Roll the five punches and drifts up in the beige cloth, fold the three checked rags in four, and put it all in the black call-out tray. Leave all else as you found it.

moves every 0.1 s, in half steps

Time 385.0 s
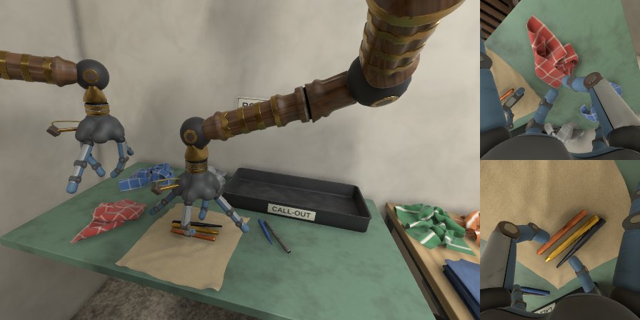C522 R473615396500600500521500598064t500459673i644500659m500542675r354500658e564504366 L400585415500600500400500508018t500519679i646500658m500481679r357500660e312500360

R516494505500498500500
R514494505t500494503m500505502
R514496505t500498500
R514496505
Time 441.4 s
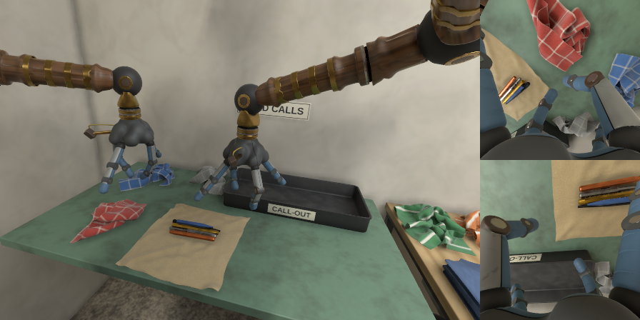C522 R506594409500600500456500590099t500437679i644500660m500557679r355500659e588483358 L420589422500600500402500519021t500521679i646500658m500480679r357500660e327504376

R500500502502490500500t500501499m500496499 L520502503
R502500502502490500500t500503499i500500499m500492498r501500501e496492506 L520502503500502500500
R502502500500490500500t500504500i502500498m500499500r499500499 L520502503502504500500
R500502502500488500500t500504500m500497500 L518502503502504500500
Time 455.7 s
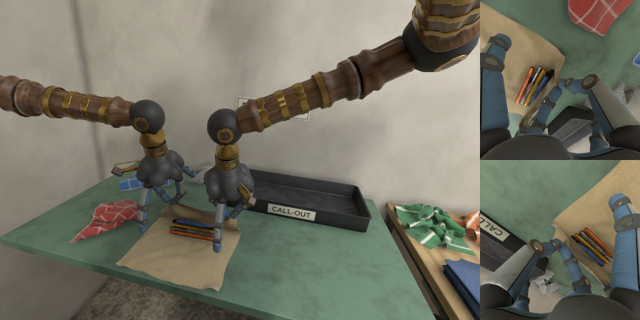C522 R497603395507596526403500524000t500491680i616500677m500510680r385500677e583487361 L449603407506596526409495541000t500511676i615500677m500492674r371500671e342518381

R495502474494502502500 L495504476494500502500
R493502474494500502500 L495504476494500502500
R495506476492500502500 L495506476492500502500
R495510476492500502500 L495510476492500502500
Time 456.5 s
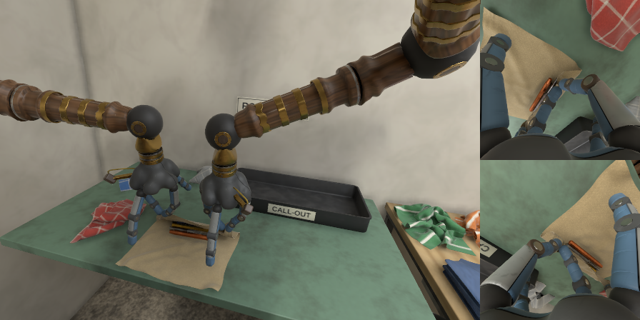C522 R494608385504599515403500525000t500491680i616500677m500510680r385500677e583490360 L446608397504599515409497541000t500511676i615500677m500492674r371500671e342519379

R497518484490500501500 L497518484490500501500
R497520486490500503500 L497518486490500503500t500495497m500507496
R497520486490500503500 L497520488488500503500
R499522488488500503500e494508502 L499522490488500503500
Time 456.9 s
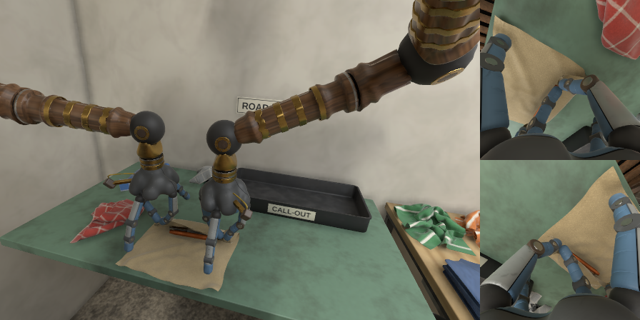C522 R493612382502600507403500525000t500491680i616500677m500510680r385500677e582493360 L445612394502600507409499541000t500511676i615500677m500492674r371500671e343521379

R499518490490500503500e494504504 L500518492490500503500
R500514494492500504500 L500514494492500502500
R500508496 L500508496
hold
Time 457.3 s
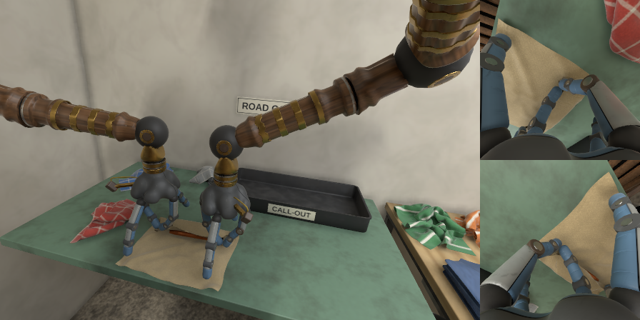C522 R493616380500600501403500525000t500491680i616500677m500510680r385500677e581494360 L445616393501600501409500541000t500511676i615500677m499492674r371500671e344522379

hold
hold
R500502498 L498500496500500502500
R500504498 L498504496
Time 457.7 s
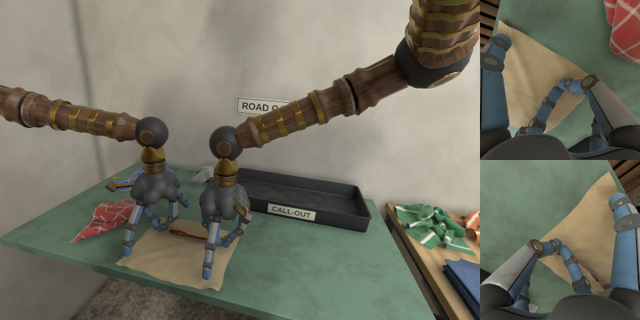C522 R493616380500600501403500525000t500491680i616500677m500510680r385500677e581494360 L445616393500600500409500541000t500511676i615500677m499492674r371500671e345522379

R500506496 L500508496
R500508496498500500500 L498510496
R500510496 L498510496
R498510496 L498508496
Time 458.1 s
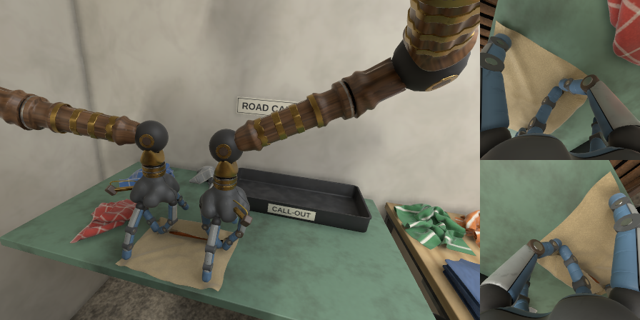C522 R493618380500600500403500525000t500491680i616500677m500510680r385500677e581495360 L445619393500600500409500542000t500511676i615500677m499492674r371500671e345523379

R500508498 L498506496
R500506498 L498506498
hold
hold
hold
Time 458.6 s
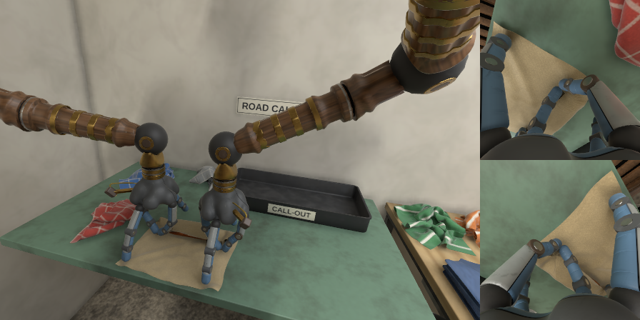C522 R493620380500600500403500525000t500491680i616500677m500510680r385500677e580496360 L444620392500600500409500542000t500511676i615500677m499492674r371500671e345523378

R504498498t500510493i503500498m500485490r497500499 L498498498t500496497i503500499m501505497r498500499
R506498496t500501497i514500492m500495495r486500493 L496498500498500500500t500502500i514500493m501498501r495500496
R506500496t500491498i520500489m500507498r478500487 L496500500t500508502i522500488m501489504r486500489
R506500496t500487500i522500486m500511500r479500487 L496500500t500510503i517500490m501486505r487500490
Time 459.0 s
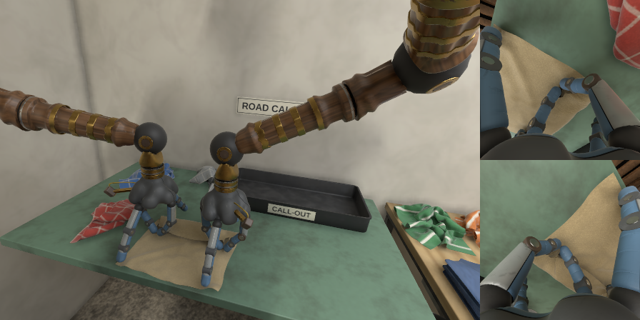C522 R494620380500600500403500525004t500487678i632500669m500511677r369500669e581496359 L443620393500600499409500541009t500515677i632500669m500487676r367500668e344523378

R506500496500498500500t500487500i517500488m500513501r482500487 L496498500i516500489m500488504
R508498496t500493501i507500494m500508502r488500491 L496498500i510500492r493500494
R508498496t500498500i505500495 L496498500i510500492m500498500r495500496
R506498496i505500495 L494498500r495500496
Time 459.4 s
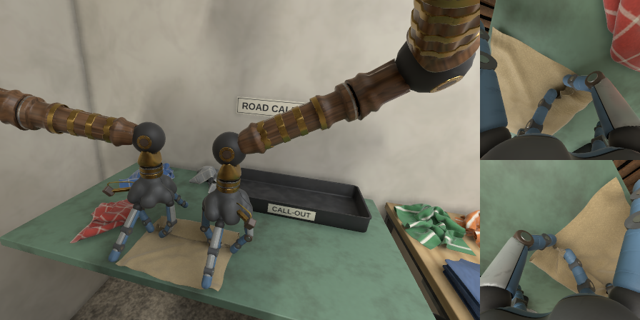C522 R495619380500600500403500524025t500477679i642500661m500522679r354500658e582496359 L442620393500600499409500541023t500521679i644500659m500478679r360500663e343522378

R504500496t500501500 L494498500
R504500496 L496498500r495500496
L498500500
R502498498
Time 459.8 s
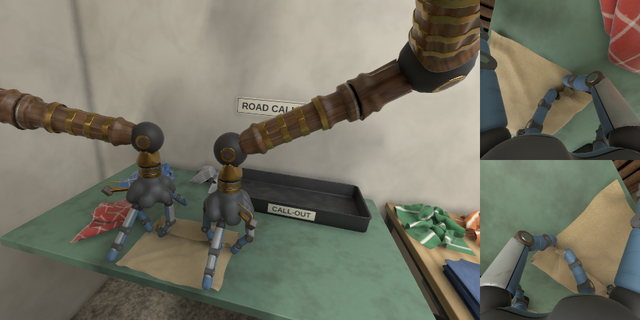C522 R496620379500600500403500524024t500478679i645500658m500522679r355500659e582496358 L441620394500600499409500542023t500521679i645500659m500478679r356500659e342522378

Lr498500498
hold
hold
R501492490502500500500 L496490492
R499482484 L493480486
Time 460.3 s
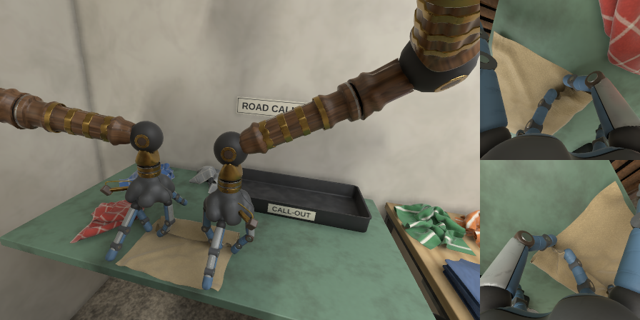C522 R496618378500600500403500525024t500478679i645500658m500522679r355500659e583495358 L441619393500600499409500541023t500521679i645500659m500478679r356500659e342522378

R497474474502492500500 L491472477502506500500
R496468466500484498500 L488466469502512500500
R494466462500480498500e499468512 L486464463500514500500
R492468461500476500500t500502500m500498499e497468512 L486466461498516500500t500498500m500502500r498500498
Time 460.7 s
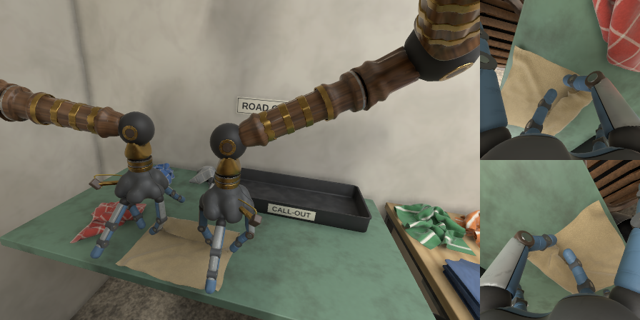C522 R495612372501600501401500515024t500478679i645500658m500522679r355500659e584491359 L439612387500600500412500548023t500521679i645500659m500478679r356500659e338518377

R490474457500474500500t500503499i499500501m500494498r500500499e497474512 L486472457500518502500t500496498i500500499m500504498r499500499
R493480454498474500500t500502500i501500500m500498500r499500499 L488480455500518502500t500499500i501500499m500502500r498500498
R494490458498472500500t500502499i499500501m500495498r499500499 L490488459498522500500i502500498r497500497
R494496464500470500500t500500501i501500500m500501501 L492496463498524500500i503500497
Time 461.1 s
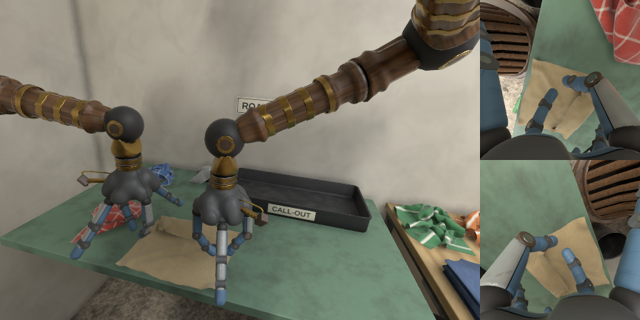C522 R493608363500600501400500491017t500481678i645500658m500518678r357500660e583486361 L435608377500600500422500562020t500520679i643500660m500480679r357500660e335513378

R492500463500468500500r496500496 L492500465500524500500i504500496
R492504463498468500500 L492502463500526500500
R494506464498468500500 L492504463500526500500
R494506462500470500500r496500496 L492506463500524500500
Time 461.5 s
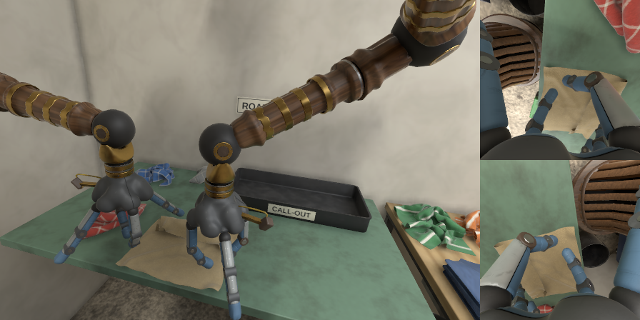C522 R491609355500600501406500467019t500481679i646500657m500519679r357500661e579485364 L433609370500600500436500576020t500520679i642500661m500480679r357500660e334510380

R496506470500476500500r497500497 L494506470500518502500
R497506478500484500500e483494511 L495506478498512502500
R499502488500492500500e490494507 L499502488498506500500
Rr497500497 L500500496500502500500
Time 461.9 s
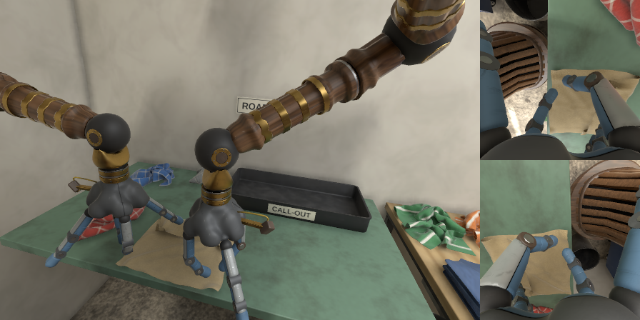C522 R490610351500600501410501457019t500481679i646500657m500519679r358500661e576484366 L432610366500600500442500581020t500520679i642500661m500480679r357500660e335508381

hold
hold
R502506498r497500497 L502504496
R502512498 L502512496
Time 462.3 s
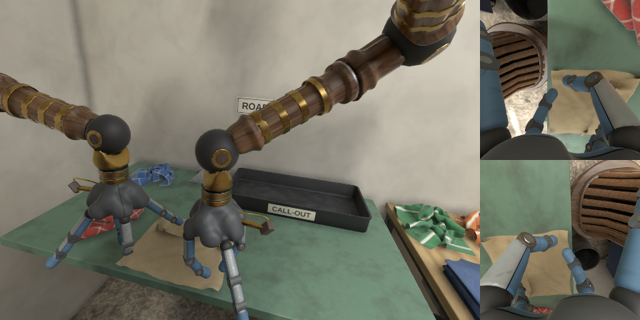C522 R490611351500600501410500457019t500481679i646500657m500519679r359500662e576485366 L432610366500600500442500581020t500520679i642500661m500480679r357500660e335509381

R500520498r497500497 L504520498
R500526498r497500497 L504526498
R500530500r497500497 L502530496
R500528500r497500497 L502528496
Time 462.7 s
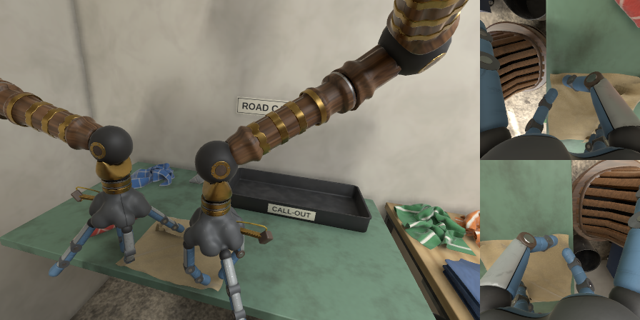C522 R490617352500600500410500457019t500481679i646500657m500519679r362500664e575489366 L433617366499600500442500581020t500520679i642500661m500480679r357500660e336512380

R500522498500500500500 L502522496
R500514498r495500496 L502514496
R500506498 L500506498
hold
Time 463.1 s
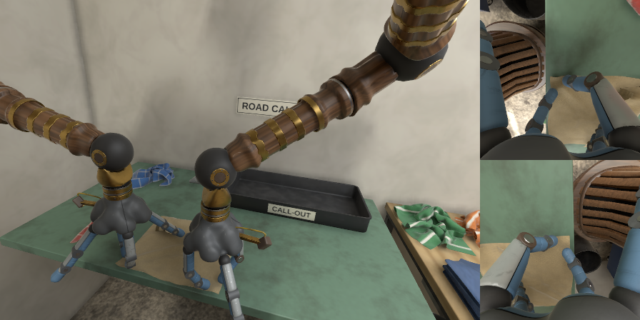C522 R490620351500600500410500457019t500481679i646500657m500519679r359500662e575491365 L433620366500600500442500581020t500520679i642500661m500480679r357500660e337513380

Rr495500496
Rr496500496
hold
R502502498r496500496 L502500498
Rr497500497 L502502498
R502504498t500499500m500501500r497500497 L500504498
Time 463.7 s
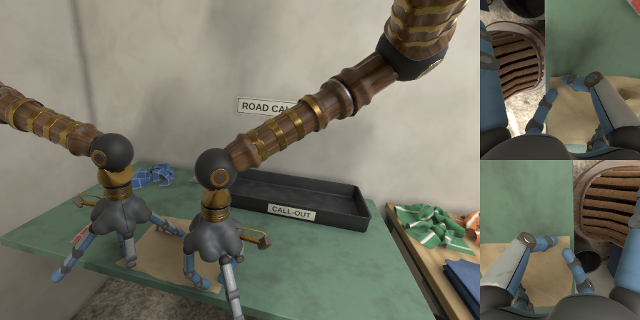C522 R490620351500600500410500457018t500481679i646500657m500519679r358500661e575492365 L433620366500600500442500581020t500520679i642500661m500480679r357500660e337514380

hold
Rr497500497 L500502498
Rr497500497
R500502498m499502501r497500497
Rt500498501r497500497
Rt500501501m500499501r493500494 Lt500498500i504500497m500502500r497500497
R498502496t500501499i499500501m500498499r493500494 L502502496t500498499i503500497m500503499r498500498
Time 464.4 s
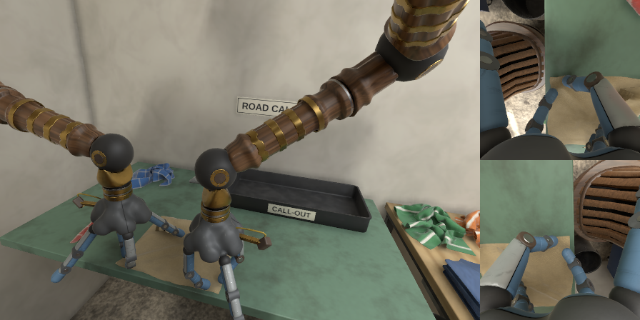C522 R490620351500600500410500457018t500481678i646500657m500519678r362500664e575492365 L433620366500600500442500581019t500519679i642500661m500480679r357500660e337514380

R496502496t500505498i494500505m500493497r496500497 L504502492t500495497i499500500m500508496r501500501
Rt500506497i493500506m500491496r505500504 Lt500494497i492500506m500508496r506500505
Ri492500506r509500507 Lr508500506
Ri492500506m500496498r509500507 Li492500506r509500507
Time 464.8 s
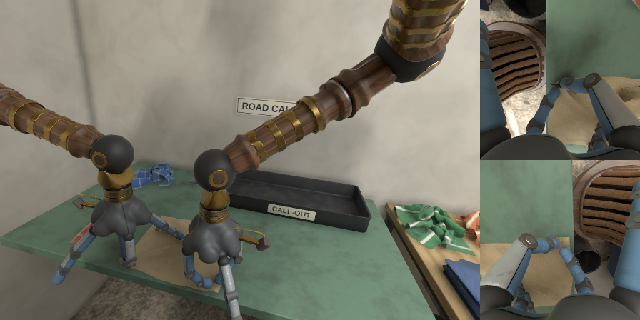C522 R489621351500600500410500457004t500487676i640500663m500511675r361500664e574492365 L434621365500600500442500581005t500513676i639500663m500488675r362500664e338514380

Ri492500506m500498499r508500506 Li492500506r508500506
Rt500496503i509500493m500507504r490500492 Li492500505r508500505
Rr491500493 Li492500505m500501500r504500503
R500500498t500498503m500504504r488500490 Li492500505
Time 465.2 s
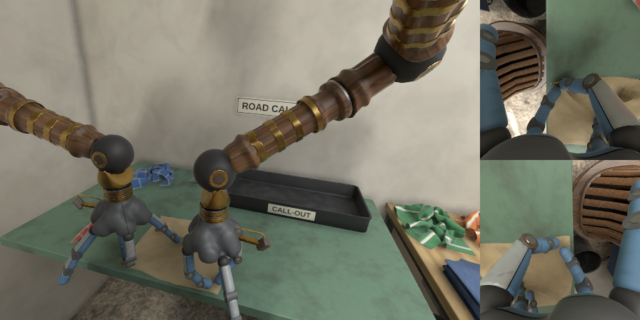C522 R489621351500600500410500457006t500486677i639500663m500512676r363500665e574492365 L434621365500600500442500581003t500512676i631500669m500489675r371500671e338514380

Rt500502502m500498502 Li492500505r503500502
Rt500503501 Li491500505r501500500
Rt500504500m500496500 Lt500499500i491500504
Rt500505500m500495500 Lm500501500r501500500
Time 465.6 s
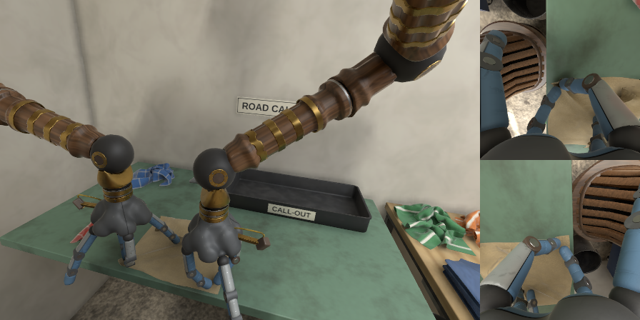C522 R489620351500600500410500457002t500489679i646500658m500511678r356500659e574492365 L434621365500600500442500581003t500512676i620500675m500490675r373500672e338514380

Li496500502r505500503
Rt500504501m500496502 Lr507500504
Rt500505501m500495502 Lt500499500
Rt500506501m500494501 Lm500501499
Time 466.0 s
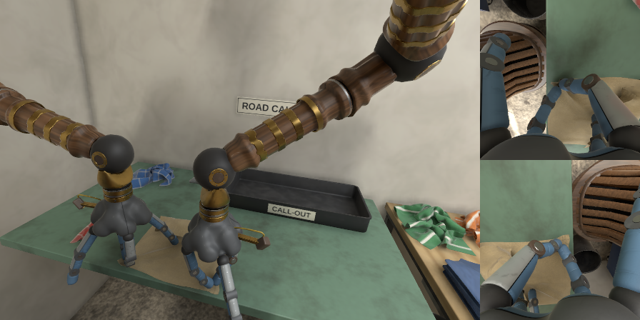C522 R489620351500600500410500457000t500492681i646500658m500506680r356500659e574492365 L434621365500600500442500581001t500511676i616500677m500491675r378500675e338514380

Rt500507497i499500500m500494498r499500499 Lr502500501
Rt500510493i496500503m500488494r502500501 Lr502500501
Rt500511493i492500507m500485493r507500506
Ri492500506r509500507
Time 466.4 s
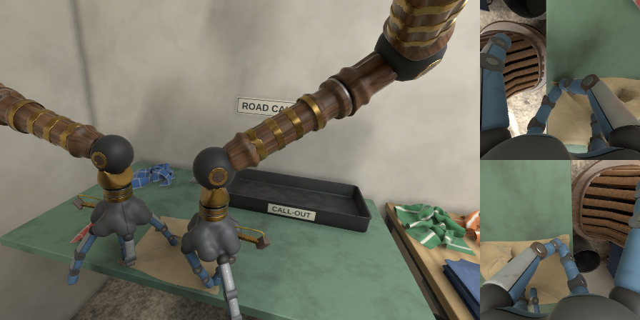C522 R489620351500600500410500457000t500491682i643500660m500505681r361500663e574492365 L434621365500600500442500581000t500511676i616500677m500492674r380500676e338514380

Rt500512494i492500506r507500506 Lr501500500
Ri492500506r506500504
Ri492500505r506500504 Lr501500500
Ri492500505r504500503 Lr503500501
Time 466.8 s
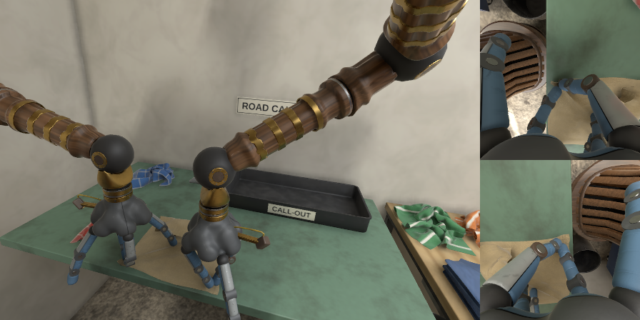C522 R489620351500600500410500457000t500491682i633500668m500505682r371500671e574492365 L434621365500600500442500581000t500511676i616500677m500492674r381500676e338514380

Rt500514493i492500505m500484492 Lt500498499m500502499
Rt500516491i492500505m500481490 Lt500496498m500505497
Ri491500505m500480489 Lm500506497
Lt500497498
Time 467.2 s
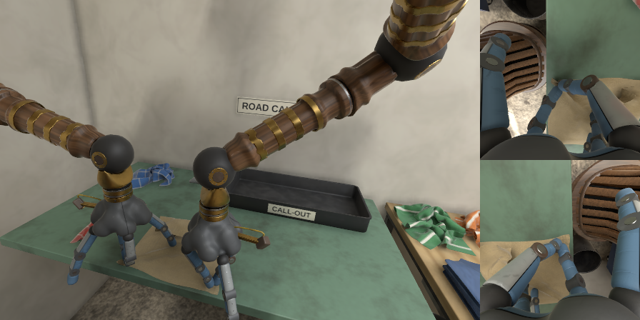C522 R489620351500600500410500457000t500492682i624500673m500505682r372500672e574492365 L434621365500600500442500581000t500509675i616500677m500493673r384500677e338514380

hold
Ri496500502
Lt500497499
R502500498
R502502498t500509493i507500496m500488493r495500496
R502504500t500500496i520500488m500503498r490500493 Lm500505498
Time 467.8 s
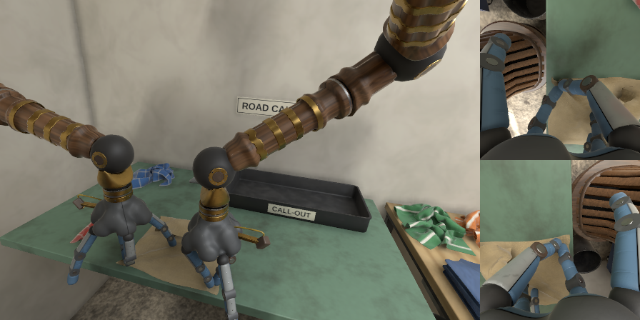C522 R489620351500600500410500457000t500491682i618500676m500505681r371500671e574492365 L434621365500600500442500581000t500509675i616500677m500494673r384500677e338514380

R502502500t500493497i521500487m500513500r483500487 Lt500496498
R502498500t500504498i516500489m500504498r483500486
R502496502t500499499i514500489m499509497r489500490
R502494502498498500500t500494500m500509499r495500496
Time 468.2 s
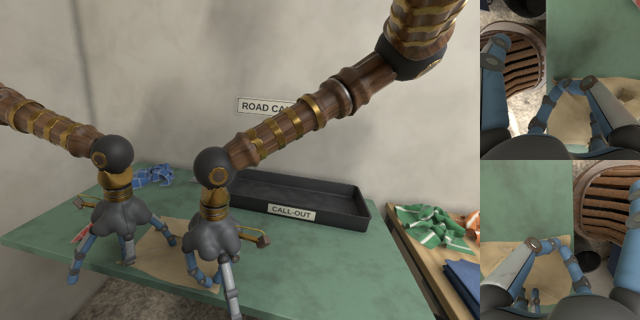C522 R489620352500600500410500457002t500489679i638500664m500510680r359500662e574491365 L434621365500600500442500581000t500509676i616500677m500494674r384500677e338514380

Rt500485500m500515500r495500496 Lm500506497
R500498500500498500500i502500498
R500500502500496500500 Lt500495498
R500502502t500498500
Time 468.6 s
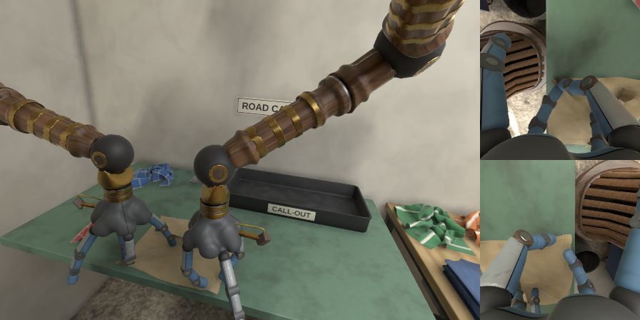C522 R489619352501600499411500455028t500476679i646500658m500524679r354500658e574490366 L434621365500600500442500581000t500509676i616500677m500494674r384500677e338514380

R500502500500498502500
Lt500494497m500507496
R502500498502498500500
hold
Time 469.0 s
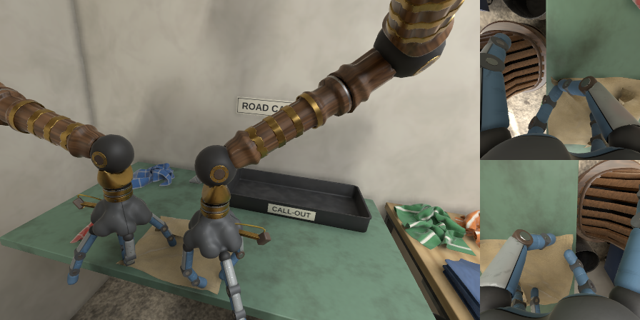C522 R489619353500600499411499454030t500475679i646500657m500525679r354500657e574490366 L434621365500600500442500581000t500509676i616500677m500494674r384500677e338514380

R500500498500500500500
hold
hold
hold
R500500496
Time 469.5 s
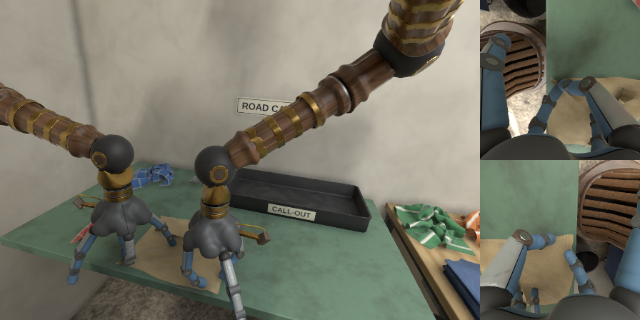C522 R489620353500600500411500454030t500475679i646500657m500525679r354500657e574490366 L434621365500600500442500581000t500508677i616500677m500494675r384500677e338514380

R500502496
hold
hold
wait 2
R500502498
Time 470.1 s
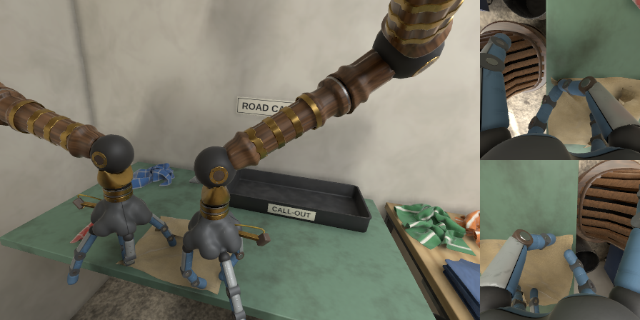C522 R489620353500600500411500454030t500475679i646500657m500525679r354500657e573490366 L434621365500600500442500581000t500508677i616500677m500494675r384500677e338514380

R500504498
R502504496
R502506498
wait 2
R502504498t500502499m500498499r501500501
R500504496t500505498i497500503m500494497r504500503
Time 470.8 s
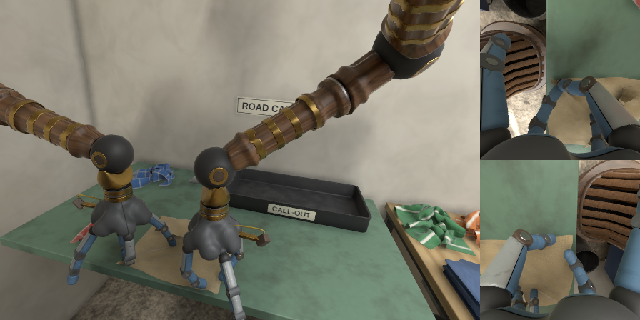C522 R489620353500600500411500454028t500476679i646500657m500524678r354500657e573491366 L434621365500600500442500581000t500508677i616500677m500494675r384500677e338514380

Rt500506497i493500506m500491496r507500506
Ri492500506m500493497r507500506
Ri492500506r508500506
Rt500501500i492500506r508500506
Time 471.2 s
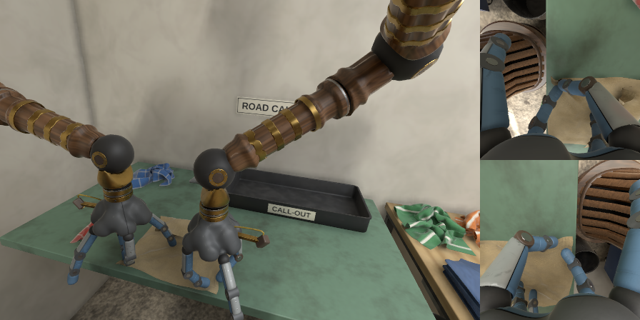C522 R489621352500600500411500454014t500482676i637500664m500516675r363500665e573491366 L434621365500600500442500581000t500509677i616500677m500494675r384500677e338514380

R500500498t500501500i492500505r508500506
R500502498i492500505r508500505
R500504498t500501500i492500505m500499500r508500505
Ri492500505r508500505
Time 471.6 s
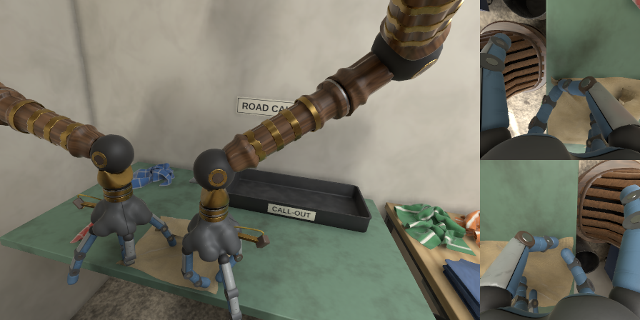C522 R489621352500600500411500454013t500483676i628500670m500515675r372500671e573491366 L434621365500600500442500581000t500509677i616500677m500494675r384500677e338514380

Ri492500504r508500505
Ri492500504m500499500r507500504
Ri493500504r504500502
R498502496
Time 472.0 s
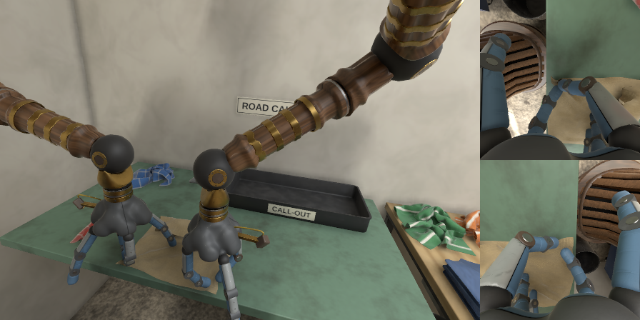C522 R489621353500600500411500454011t500483676i619500675m500514675r380500675e573492366 L434621365500600500442500581000t500509677i616500677m500494675r384500677e338514380

Rt500501500i496500502r502500500
R498504496r502500501
Rm500499500r503500501
R498502496r503500501
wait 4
R500504496
hold
hold
R500504496500500500500
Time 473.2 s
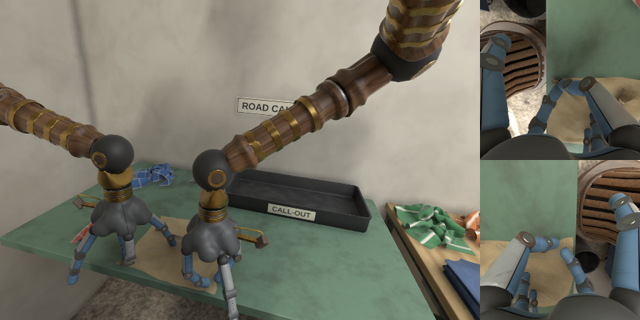C522 R489621352500600500411500454009t500485675i615500677m500513675r383500676e573492366 L434621365500600500442500581000t500509677i616500677m500494675r384500677e338514380

hold
Rt500500501
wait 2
Rt500503499i501500500m500495497
Rt500504499m500494497
